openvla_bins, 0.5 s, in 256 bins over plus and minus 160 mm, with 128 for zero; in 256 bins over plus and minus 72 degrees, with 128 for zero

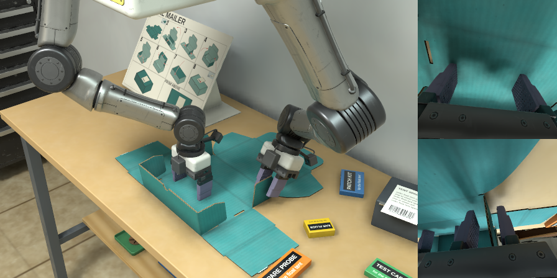R 142 119 1198, -37 90 22, 63 42 -66, 32. L -43 114 1247, 0 85 53, 63 41 -66, 90. Base. Camera 773, 0 -85 -53

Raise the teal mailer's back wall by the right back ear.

129 129 128 127 128 128 68 128 128 128 128 128 128 245 128 128 128
